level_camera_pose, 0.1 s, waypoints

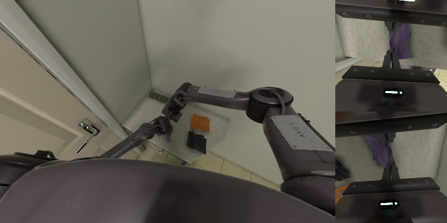R -3 652 345, -29 96 -1, -83 -25 49, 3. L -40 653 281, -11 95 31, 83 26 -50, 3. Base. Head 9 57. Camera 1556, 0 84 54, 100 0 0
R499663336471596499417475549003 L490663320489595531583526450003 B500500500 E500500

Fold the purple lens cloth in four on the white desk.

R499659336463593504419466548003 L490660320483592534581533451005 E503497
